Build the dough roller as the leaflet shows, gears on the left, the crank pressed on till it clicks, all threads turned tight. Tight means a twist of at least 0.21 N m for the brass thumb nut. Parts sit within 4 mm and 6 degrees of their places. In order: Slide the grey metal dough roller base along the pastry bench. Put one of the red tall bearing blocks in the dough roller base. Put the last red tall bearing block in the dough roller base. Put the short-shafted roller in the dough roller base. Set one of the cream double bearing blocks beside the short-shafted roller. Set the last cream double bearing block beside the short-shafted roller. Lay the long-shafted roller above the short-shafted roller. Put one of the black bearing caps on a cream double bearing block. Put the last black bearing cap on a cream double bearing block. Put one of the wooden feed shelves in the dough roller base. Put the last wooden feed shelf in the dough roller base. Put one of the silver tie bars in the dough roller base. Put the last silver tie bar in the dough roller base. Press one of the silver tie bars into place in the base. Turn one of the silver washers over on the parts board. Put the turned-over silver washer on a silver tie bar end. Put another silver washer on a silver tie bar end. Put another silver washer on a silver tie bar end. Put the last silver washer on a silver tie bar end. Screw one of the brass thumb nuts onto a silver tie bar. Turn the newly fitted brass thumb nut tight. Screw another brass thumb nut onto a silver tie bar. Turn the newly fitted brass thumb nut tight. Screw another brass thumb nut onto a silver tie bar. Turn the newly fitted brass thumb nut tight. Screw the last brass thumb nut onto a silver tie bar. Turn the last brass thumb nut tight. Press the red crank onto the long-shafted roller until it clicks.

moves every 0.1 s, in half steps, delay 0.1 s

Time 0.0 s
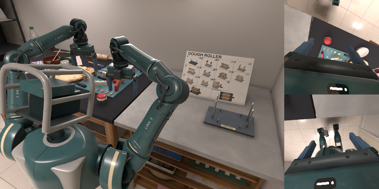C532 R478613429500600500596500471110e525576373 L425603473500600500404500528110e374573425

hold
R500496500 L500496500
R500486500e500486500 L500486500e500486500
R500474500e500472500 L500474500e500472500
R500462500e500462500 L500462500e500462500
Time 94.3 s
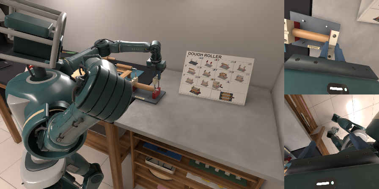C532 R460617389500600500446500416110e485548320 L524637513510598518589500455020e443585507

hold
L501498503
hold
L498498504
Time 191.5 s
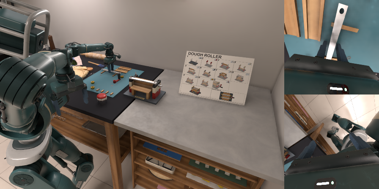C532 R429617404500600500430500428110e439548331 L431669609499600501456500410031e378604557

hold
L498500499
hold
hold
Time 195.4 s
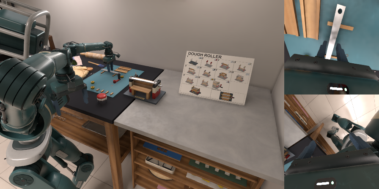C532 R429617404500600500430500428110e439548330 L431667607500600500454500411031e375604558

L502510501
L500504500
hold
hold
L499500502500498500469
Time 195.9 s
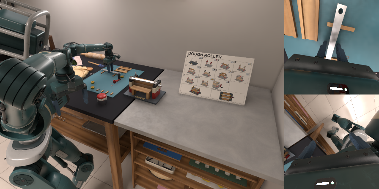C532 R429617404500600500430500428110e439548330 L431669607500600500454500411031e375604558

hold
hold
hold
hold
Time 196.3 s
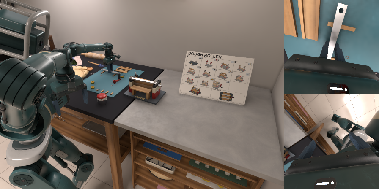C532 R429617404500600500430500428110e439548330 L431669607500600500454500411019e375604558

hold
L500478500
L500452500
L500430500
L500416500
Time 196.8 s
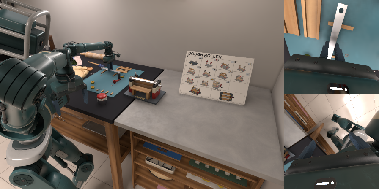C532 R429617404500600500430500428110e439548330 L431664607500600500454500411019e374603558

L500404500
L504396497
L519396485502498501500
L539410471502496501500e532468495
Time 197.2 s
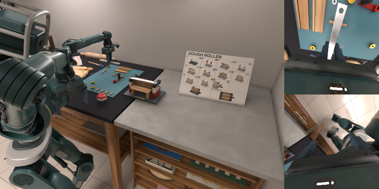C532 R429617404500600500430500428110e439548331 L431643607500600500454500411019e375599558

L563442455500492500500
L579472443500490500500
L590492435499490502500
L593500434500488500500
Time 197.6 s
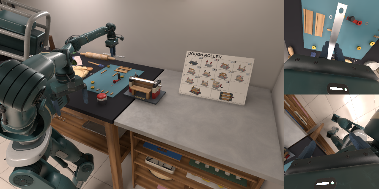C532 R429617404500600500430500428110e438549330 L443630598500600501459501409019e384594556

L591500433498488499500
L587500436498488499500
L583500440498490499500
L573500449500492500500
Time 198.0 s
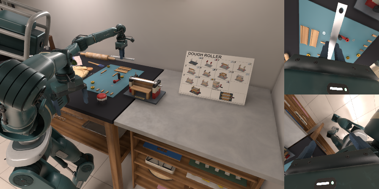C532 R429617404500600500430500428110e438549330 L463630583500600500468500405019e397592553

L555500462501492498500
L535500473
L516500488
hold
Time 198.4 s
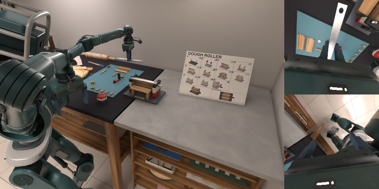C532 R429617404500600500430500428110e438549330 L475630575500600500473500404019e407591549

L500498500
L500498500
B500499499
B502495491
B504487476
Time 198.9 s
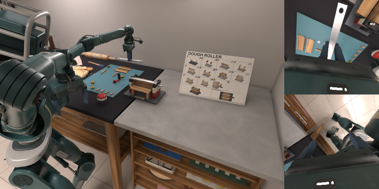C532 R429617404500600500430500428110e438549330 L476630574500600500473500404019e407591548

B506479461
B507473452
B507472450
B506477457
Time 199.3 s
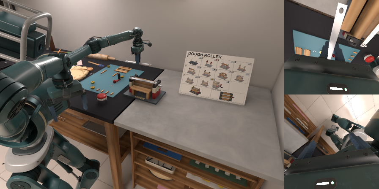C532 R431617393500600500424500435110e432549317 L492630559500600500465500406019e424591537

B505484469
B502493486
hold
hold
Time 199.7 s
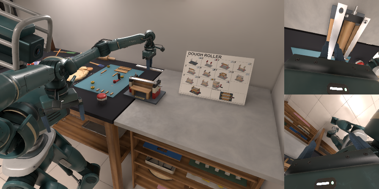C532 R431617378500600500417500444110e426549304 L512630535500600501454501411019e439591524

hold
hold
hold
hold
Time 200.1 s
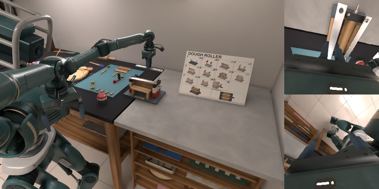C532 R431617379500600500418500443110e426549305 L511630537500600500454500411019e438591525

hold
hold
L492516482
L484532466
L483532468
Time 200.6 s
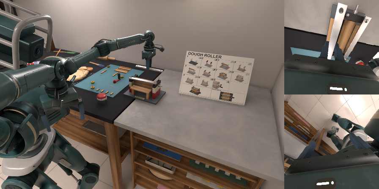C532 R431617378500600500417500444110e426549305 L511630536500600500454500411019e437592526

L489522478500500500500
L493510487
hold
L500500500
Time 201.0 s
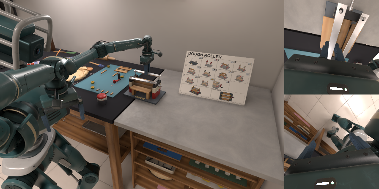C532 R431617378500600500417500444110e426549305 L507636530500600501454501411019e433595529

hold
hold
L501506498
L501510498
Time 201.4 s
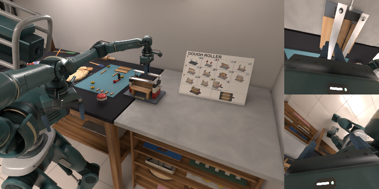C532 R431617378500600500417500444110e426549305 L508637530500600500454501411019e433595529

L500512500
L500512500
hold
hold
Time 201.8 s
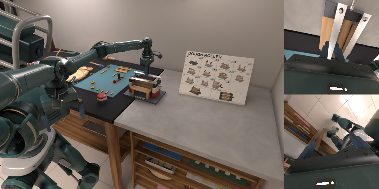C532 R431617379500600500417500444110e426549305 L508639530500600500454501411019e433596529

hold
L500508500
L500518500
L500524500
L500520500
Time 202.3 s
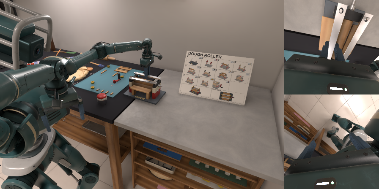C532 R431617378500600500417500444110e426549305 L508641530500600500454501411019e433596529

L500518500
L500518500499500502500
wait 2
L502512501
L503506499
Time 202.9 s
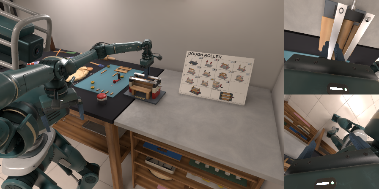C532 R431617378500600500417500444110e426549305 L508642530501600501454501411019e433597529

L504504502
hold
L501504503
L499504502
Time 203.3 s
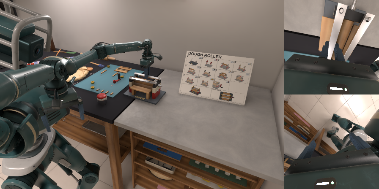C532 R431617378500600500417500444110e426549305 L508642530500600500454500411019e433597529

hold
L497504501
L496504498
hold
L502500496
hold
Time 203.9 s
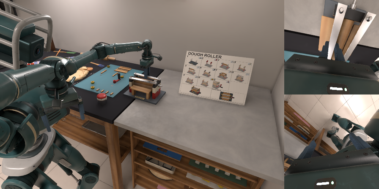C532 R431617379500600500417500444110e426549305 L507642530500600501454501411019e433597530

L504500497
L504500500
L504500502
L504500502
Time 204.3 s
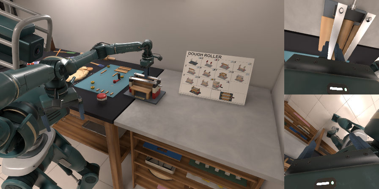C532 R431617379500600500417500443110e426549305 L508642530500600501454500411019e433597529

L502502501
L500504500
L501508498
L500508500
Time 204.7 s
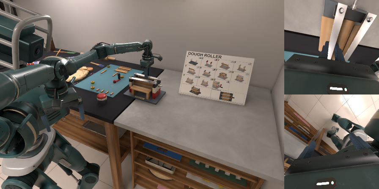C532 R431617378500600500417500444110e426549305 L508643530500600501454501411019e433597529

L500506500
hold
hold
L500504500500500500510
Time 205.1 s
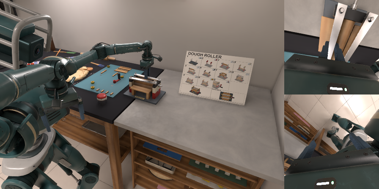C532 R431617378500600500417500444110e426549305 L508644530500600501454501411019e433597529

L500504500502500501508
L500502500
hold
hold
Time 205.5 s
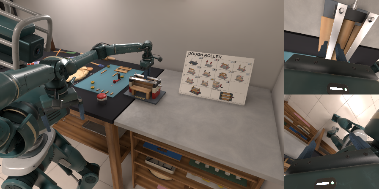C532 R431617378500600500417500444110e426549305 L508644530500600501454501411027e433598529

hold
L500480500
L500462496
L504460480
L508470461
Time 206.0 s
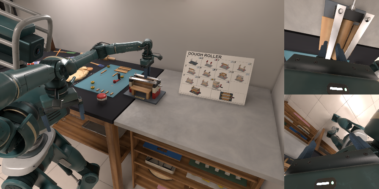C532 R431617379500600500417500444110e426549305 L508640529500600501454501411027e434596529

L512486440
L514496428
L512502431
L510506444
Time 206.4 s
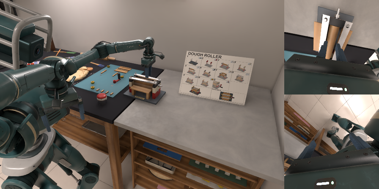C532 R431617379500600500417500444110e426549305 L510636518500600501454501411027e437595526

L505514466
L502522488
L502526496
L501524498
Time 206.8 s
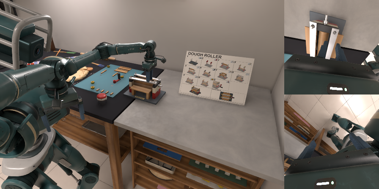C532 R431617378500600500417500444110e426549305 L511639510500600501454501411027e439596525

L500514500
hold
hold
hold
L501500503500500500473
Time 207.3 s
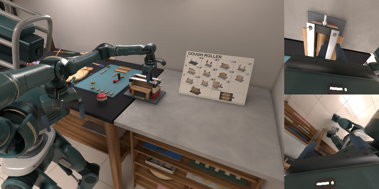C532 R431617378500600500417500444110e426549305 L511642509500600501454501411027e439597525

L502500505
hold
hold
L502504501
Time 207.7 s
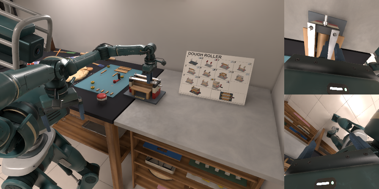C532 R431617378500600500417500444110e426549305 L512642510500600501454501411019e439597525

L502508501
L502512501
L502512501
hold
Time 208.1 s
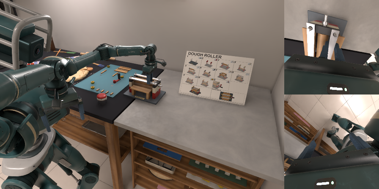C532 R431617378500600500417500444110e426549305 L512644510499600501454501411019e439597525

hold
L501506503499500497510
L501506503499500497508
hold
L500500500
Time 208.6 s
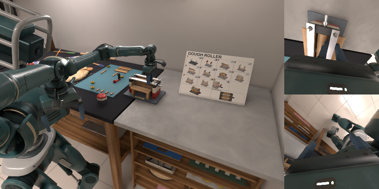C532 R431617378500600500417500444110e426549305 L512644510500600501454501411027e439598525

hold
hold
L500478500
L497454501e502476496
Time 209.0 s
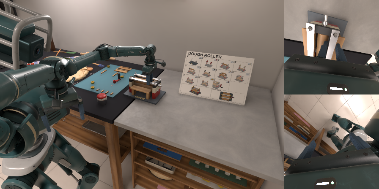C532 R431617378500600500417500444110e426549305 L512644510500600501454501411027e439598525

L491434504e496470500
L474434513e484476509
L446456532e456492531
L420484547e427504547
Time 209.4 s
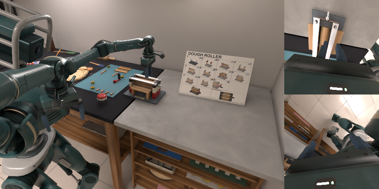C532 R431617378500600500417500444110e426549305 L508631512500600501454501411027e437593526

L407500554
L405502553
L404500555
L405500553499500502500
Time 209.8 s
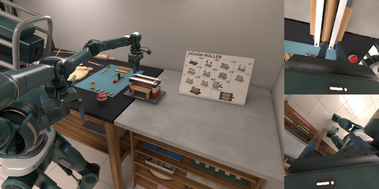C532 R431617378500600500417500443110e426549305 L488630524501600501454501411027e419595536

L404500555
L404500555
L407500554499498502500
L404502555
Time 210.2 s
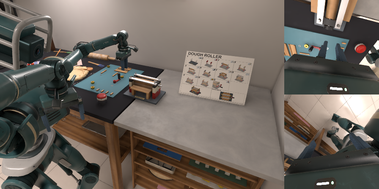C532 R431617378500600500417500444110e426549305 L467630536500600501455501411027e399600542

L407506554
L411514552
L428538541
L448562529e434506487
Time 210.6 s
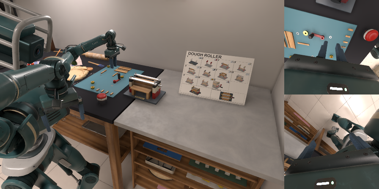C532 R431617378500600500417500444110e426549305 L448632547500600500455500411027e381606542

L474578515e449494488
L492586507
L500586500
L500580500
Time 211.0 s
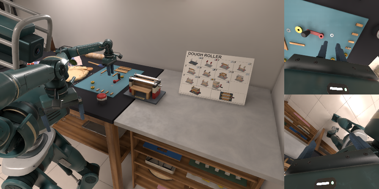C532 R431617378500600500417500444110e426549305 L442650550500600500455500411027e370606539

L500560500
L500540500
L503520499
L500506500498500499500
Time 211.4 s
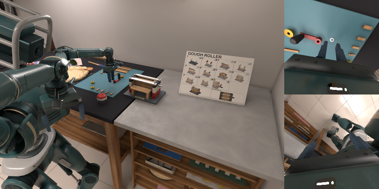C532 R431617378500600500417500444110e426549305 L442661550500600501455500411027e368606539

L500500500
hold
L500502500
L500516500
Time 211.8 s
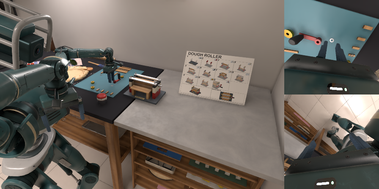C532 R431617378500600500417500444110e426549305 L442662550500600500455500411027e368605539

L498530499
L498532499
L500528500e504506500
L500524500
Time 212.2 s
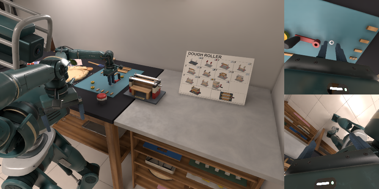C532 R431617379500600500417500444110e426549305 L442667550500600500455500411027e368605539

L502518501
L500512500
hold
hold
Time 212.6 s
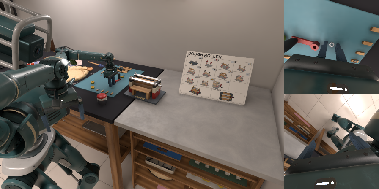C532 R431617378500600500417500444110e426549305 L442670550500600500455500411027e369606539

L500504500500498500496
hold
L500504500500500500496
hold
L500504500500500500496
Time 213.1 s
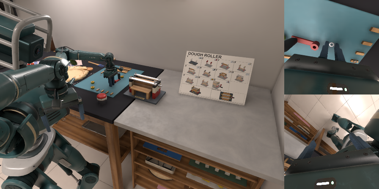C532 R431617378500600500417500444110e426549305 L442670550500600500456500410020e369606539

hold
L500504500500500500496
hold
L502504501500500500496
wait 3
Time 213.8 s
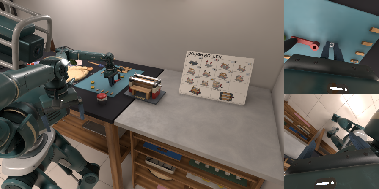C532 R431617378500600500417500444110e426549305 L442670550500600500456500410015e369606539

L499482502
L499460502
L500440500
L501430498
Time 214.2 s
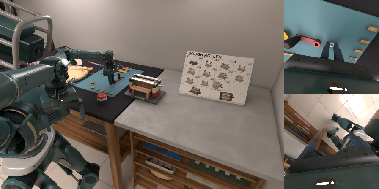C532 R431617379500600500417500444110e426549305 L442665550500600500456500410015e368606539

L514420496e518502505
L531416494e542502511
L560432487
L581456480500502500500
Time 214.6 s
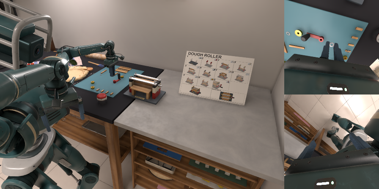C532 R431617379500600500417500444110e426549305 L447647549500600500456500410015e372606540

L593468480
L596472479
L597474477
L596474479
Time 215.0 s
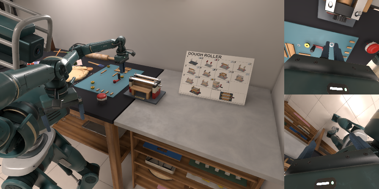C532 R431617379500600500417500444110e426549305 L467640544500600500455499411015e392603542

L587476481501502498500
L575480484
L552484487
L536488492e538486489
